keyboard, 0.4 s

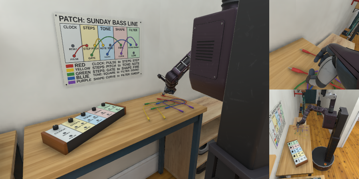R 204 332 992, -36 88 30, 63 0 77, 11, tips 14 23 90, 15 56 92, 5 36 63, -8 34 56, -18 33 50. Base. Camera 378, 0 28 96, 100 2 0

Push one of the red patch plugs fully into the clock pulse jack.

> f3 w1 q4
